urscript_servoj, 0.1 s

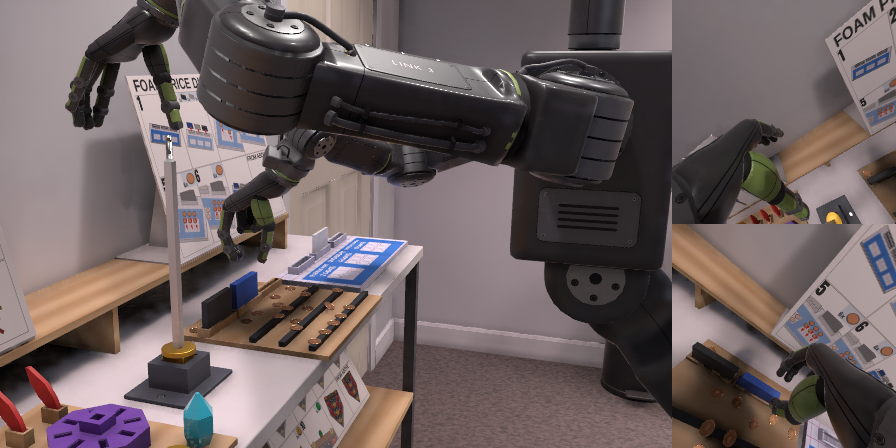R joints 66 22 -69 103 35 -94 69, 519 -40 95, -1 0 -100, 100 -3 -1, 31, tips 15 24 125, 24 70 126, 7 70 125, -10 40 66, -21 39 59. L joints 102 40 -71 91 71 -92 48, 563 192 324, 0 0 -100, -100 0 0, 96, tips 15 12 123, 21 -106 124, 4 -106 125, -13 -107 122, -28 -104 102. Torso joints 355. Base. Camera 45 958 395, 30 -93 -22, -95 -31 1
servoj([1.1594, 0.3853, -1.2001, 1.7982, 0.6187, -1.6483, 1.2082]) # right
rq_move(173) # right
set_thumb([0.015, 0.024, 0.125]) # right
set_index([0.024, 0.070, 0.126]) # right
set_middle([0.007, 0.070, 0.125]) # right
set_ring([-0.010, 0.040, 0.066]) # right
set_little([-0.021, 0.039, 0.059]) # right
servoj([1.7721, 0.6980, -1.2428, 1.5892, 1.2347, -1.6068, 0.8304]) # left
rq_move(0) # left
set_thumb([0.015, 0.012, 0.123]) # left
set_index([0.021, -0.106, 0.124]) # left
set_middle([0.004, -0.106, 0.125]) # left
set_ring([-0.013, -0.107, 0.122]) # left
set_little([-0.028, -0.104, 0.102]) # left
set_torso([0.355])
set_base([0.000, 0.000, 0.0000])

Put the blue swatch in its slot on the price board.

servoj([1.1459, 0.3365, -1.2206, 1.7593, 0.5845, -1.6370, 1.2255]) # right
rq_move(172) # right
set_base([0.000, 0.000, 0.0002])
